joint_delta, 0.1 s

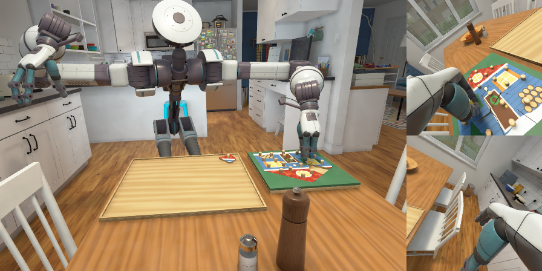R joints 119 100 -56 129 -105 93 -119, 519 -537 312, 0 0 -100, 82 -57 0, 119, tips 21 -14 152, 30 130 154, 6 130 155. L joints 120 71 -93 109 73 -48 21, 747 341 49, -1 0 -100, -92 39 1, 0, tips 22 -43 153, 25 -70 156, 8 -56 78. Torso joints 290. Base. Camera 1424 -269 407, -91 28 -31, 30 95 -4

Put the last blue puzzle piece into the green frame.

Rt500500500i500500500 L496500499500496503502501t502490497i501511497m500500500 B500500500
